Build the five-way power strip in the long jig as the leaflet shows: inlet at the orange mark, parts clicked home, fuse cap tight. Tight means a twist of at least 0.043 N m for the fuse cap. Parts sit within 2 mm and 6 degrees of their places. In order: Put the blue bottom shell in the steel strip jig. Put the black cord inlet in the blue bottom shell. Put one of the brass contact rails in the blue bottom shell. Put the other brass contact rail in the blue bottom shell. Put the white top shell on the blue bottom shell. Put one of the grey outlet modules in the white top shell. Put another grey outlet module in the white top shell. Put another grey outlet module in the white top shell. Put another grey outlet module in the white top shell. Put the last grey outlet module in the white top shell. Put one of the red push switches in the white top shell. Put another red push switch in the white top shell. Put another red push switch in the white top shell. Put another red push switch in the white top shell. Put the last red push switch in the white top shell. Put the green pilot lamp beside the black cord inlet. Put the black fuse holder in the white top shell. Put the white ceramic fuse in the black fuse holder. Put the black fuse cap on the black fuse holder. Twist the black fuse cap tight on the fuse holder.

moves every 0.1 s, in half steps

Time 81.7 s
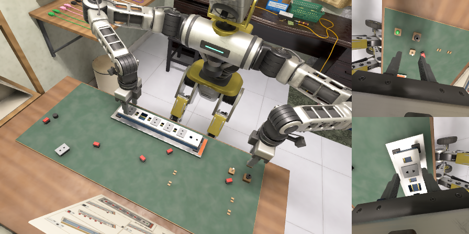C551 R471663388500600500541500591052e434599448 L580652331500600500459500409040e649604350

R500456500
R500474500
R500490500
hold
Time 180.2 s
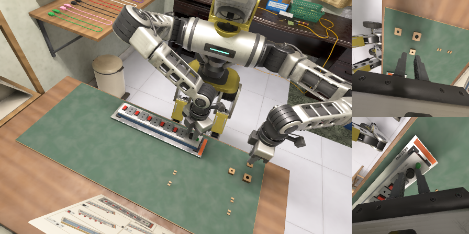C551 R533666360500600500556500417026e476578390 L580652331500600500459500409018e648602354

R500500500500392500500
R500500500500392498500
R500500500500392498500e488518497
R500500500498392500500
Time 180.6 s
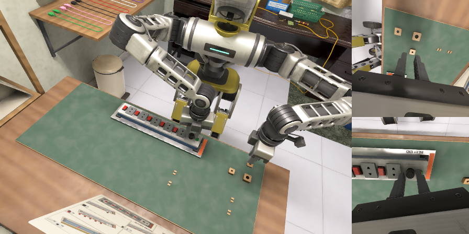C551 R533666360500600500600500495026e473583389 L580652331500600500459500409018e648601354

R500500500498392500500
R500500500500392500500
R500500500500394500500
R500500500500394500500
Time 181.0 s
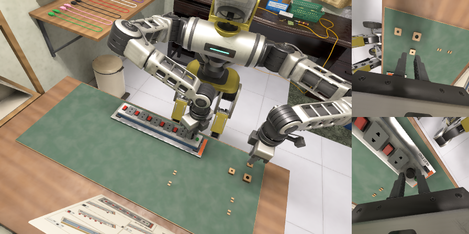C551 R533666360500600500573500569026e471587388 L580652331500600500459500409018e648601353

R500500500500392500500e498512498
R500500500500392500500
R500500500500392500500
R500500500500392500500
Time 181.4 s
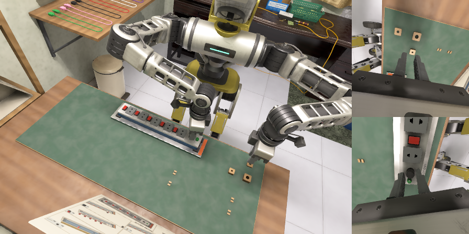C551 R533666360500600500499500600026e470590388 L580652331500600500459500409018e648601354

R500502500500392500500
R500500500500392500500e498512498
R500500500502392500500
R500500500500392500500
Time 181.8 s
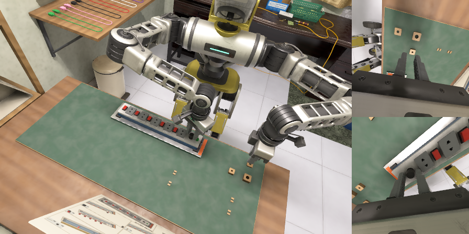C551 R533666360500600500426500568026e469593388 L580652331500600500459500409018e648601353

R500500500500392500500
R500500500500394500500e498506500
R500500500500394500500
R500500500500392500500
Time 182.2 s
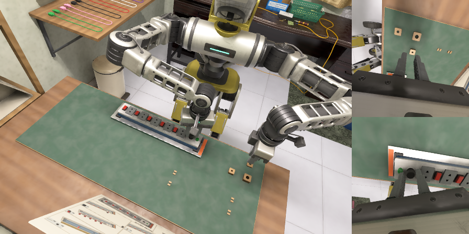C551 R533666360500600500400500493026e468596388 L580652331500600500459500409018e648601354

R500500500500392500500
R500500500500392500500e498506500
R500500500500416500500
R500500500500460500500
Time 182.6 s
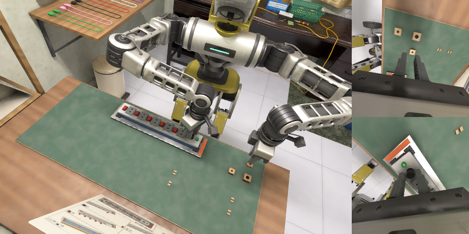C551 R533666360500600500427500432026e467597388 L580652331500600500459500409018e648601354

hold
hold
R500500500500500500489
hold
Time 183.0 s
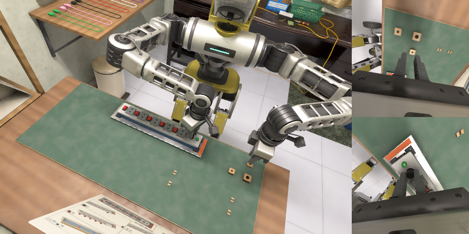C551 R533666360500600500428500431018e467598388 L580652331500600500459500409018e648601354

hold
hold
R500500500500500500496
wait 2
R500502500
R500502500500508500500
R500502500500546500500
R500502500500586500500
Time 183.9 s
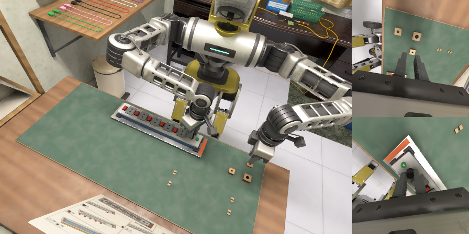C551 R533666360500600500418500443017e467597388 L580652331500600500459500409018e648601354

R500502500500604500500e504488500
R500502500500608500500
R500502500500608500500
R500502500500608500500
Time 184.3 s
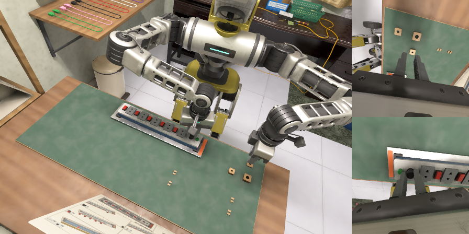C551 R533666360500600500402500519017e468595388 L580652331500600500459500409018e648601354

R500502500500608500500
R500502500500608500500e504488500
R500502500500608500500
R500502500500608500500
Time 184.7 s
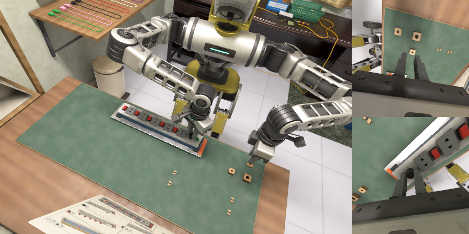C551 R533666360500600500447500585017e469593388 L580652331500600500459500409018e648601353

R500502500500608500500e506486501
R502502500500608500500
R502502500500608500500
R502502500500608500500
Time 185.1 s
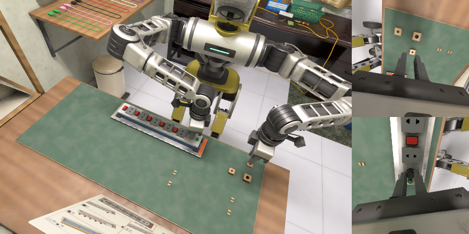C551 R533666360500600500525500597017e470590388 L580652331500600500459500409018e648601353

R502502500500608500500e506482503
R500502500500608500500
R500502500500606500500
R500502500500608500500
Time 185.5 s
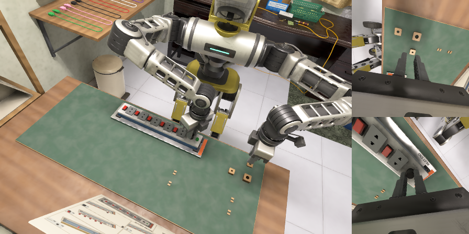C551 R533666360500600500588500548017e471587389 L580652331500600500459500409018e648601353

R500502498500608500500e510478503
R500502498500608500500
R500502498500608502500
R500500498500608502500
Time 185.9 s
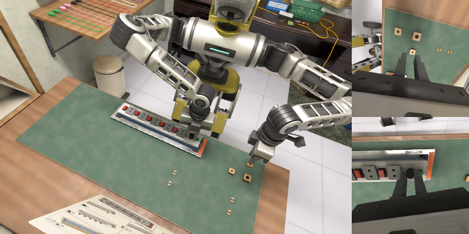C551 R533666360500600501595500469017e473582389 L580652331500600500459500409018e648601354

R500500500500608500500
R500500500498608500500
R500500500500608502500
R500500500500608502500e522472504
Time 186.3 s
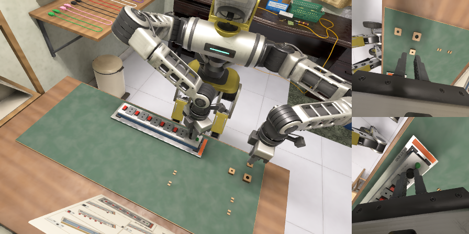C551 R533666360500600500542500409017e476578390 L580652331500600500459500409018e648601353

R500500500500608500500
R500500500500600500500
R498500500500562500500
hold
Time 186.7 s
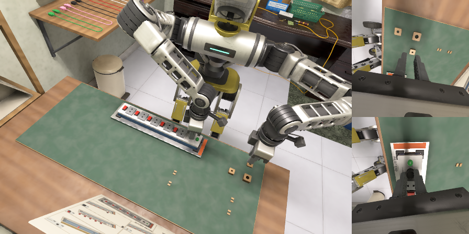C551 R533666360500600500476500403017e480573391 L580652331500600500459500409018e648601353

hold
hold
R500500500500500500510
R500500500500500500508
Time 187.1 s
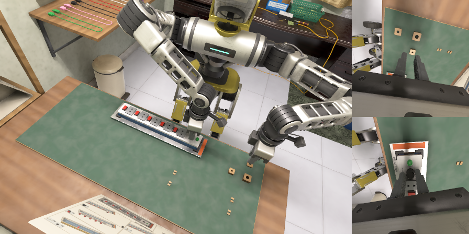C551 R533666360501600500475500403027e480573391 L580652331500600500459500409018e648601353

hold
hold
R500500500500478500500
R500500500500436500500
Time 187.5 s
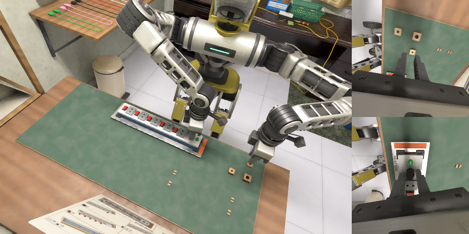C551 R533666360501600500481500402025e479573391 L580652331500600500459500409018e648601354

R500500500500408500500
R500500500500400500500
R500500500500400500500
R500500500500398500500
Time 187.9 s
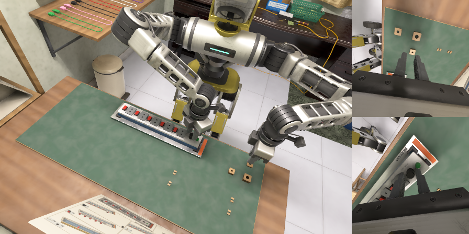C551 R533666360501600500551500414025e475579390 L580652331500600500459500409018e648601353

R500500500500398500500e492516497
R500502500500400500500
R500500498500400500500
R500500500500398500500
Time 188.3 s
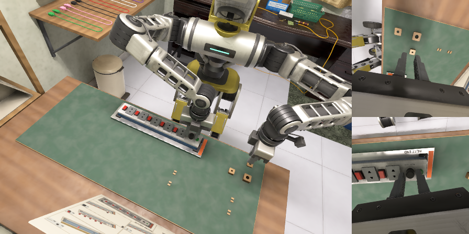C551 R533666360500600500599500483025e473583389 L580652331500600500459500409018e648602354

R500500500500398500500
R500500500500398500500
R500500500500400500500e492512499
R500502500500400498500
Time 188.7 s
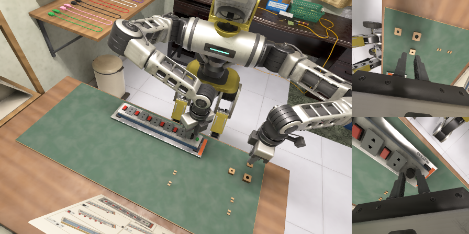C551 R533666360500600500587500548025e471587388 L580652331500600500459500409018e648601354

R500500500500398498500
R500500500500398500500
R500500500500422500500
R500500500500462500500
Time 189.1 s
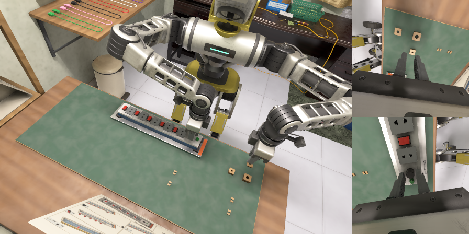C551 R533666360500600500533500595025e470590388 L580652331500600500459500409018e648601354

hold
hold
R500500500500502500488
hold
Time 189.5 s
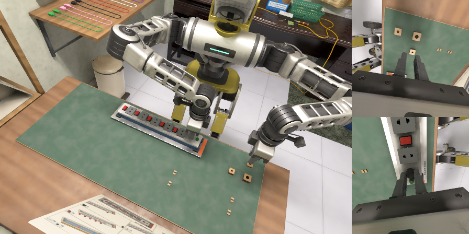C551 R533666360500600500532500595018e470591388 L580652331500600500459500409018e648601354

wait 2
R500500500500500500495
hold
R500502500500522500500e504492500
R500502500500560500500
R500502500500588500500
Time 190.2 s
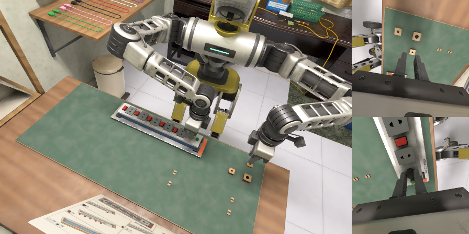C551 R533666360500600500551500586018e470589388 L580652331500600500459500409018e648601353

R500502500500596500500
R500502500500596500500
R500502500500596500500e512480501
R500500500500596500500
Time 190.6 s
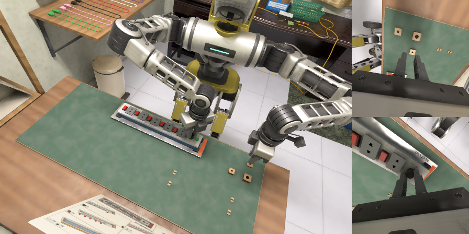C551 R533666360500600500595500530018e472586389 L580652331500600500459500409018e648601354

R500500500500596500500
R500500500500596500500
R500500500500596500500
R500500500500596500500
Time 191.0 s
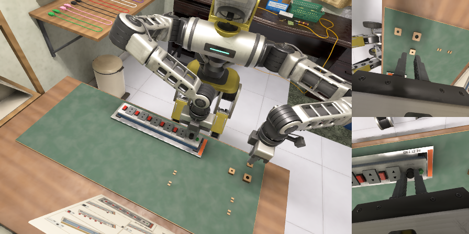C551 R533666360501600500591499459018e473582389 L580652331500600500459500409018e648601353

R500500500500598500500
R500500500500598500500e518476504
R500500500500596500500
R500500500500574500500
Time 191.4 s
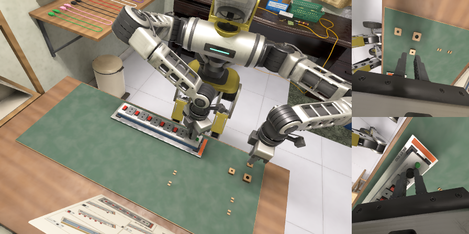C551 R533666360501600500541499409018e476578390 L580652331500600500459500409018e648602353

R500500500502538500500
hold
R500500500500502500500
hold
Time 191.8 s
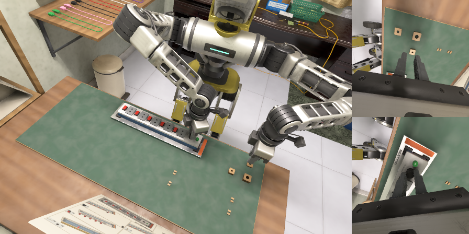C551 R533666360500600500526500403018e477577390 L580652331500600500459500409018e648601354

hold
R500500500500500500510
R500500500500500500508
hold
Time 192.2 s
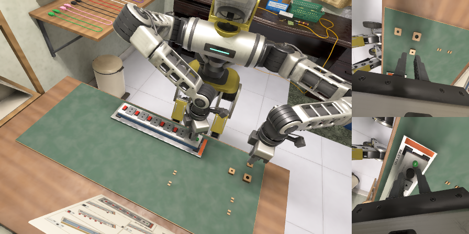C551 R533666360500600500526500403028e477577390 L580652331500600500459500409018e648601354

hold
R498486500
R496462502
R479442508
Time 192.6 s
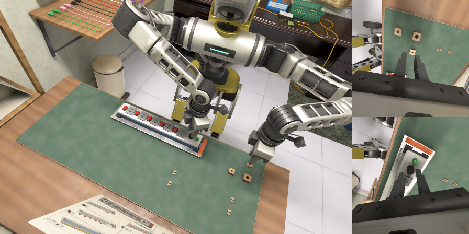C551 R532660360500600500526500403026e476575392 L580652331500600500459500409018e648601354

R450436520
R427446528
R415464532
R406480536
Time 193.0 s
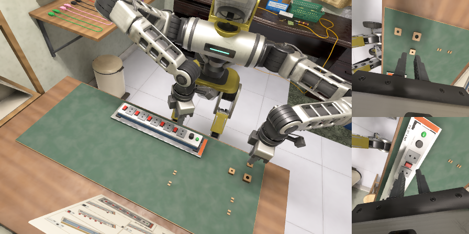C551 R516650366501600500526499403026e462570404 L580652331500600500459500409018e648602354

R404490536
R402498535
R402500535e439516579
R404500538e442524583
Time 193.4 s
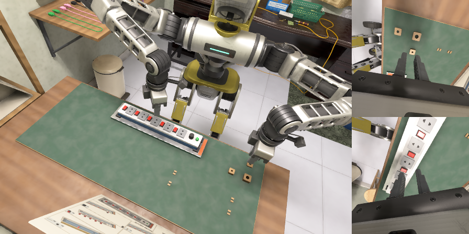C551 R494649374501600500526499403026e447573421 L580652331500600500459500409018e648601354

R404500538e440548585
R402502535e442568585
R402502535e452570586
R402500537
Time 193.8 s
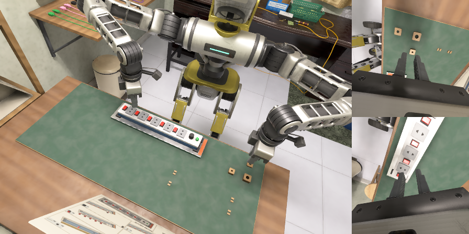C551 R473650383501600500526499403026e434586441 L580652331500600500459500409018e648602354

R402500535
R402500535
R400500535
R400500535
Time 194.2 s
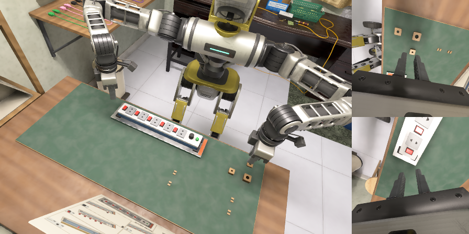C551 R452650391501600500526499403026e431598458 L580652331500600500459500409018e648601354

R400500535
R402500535
R400498535
R402498535
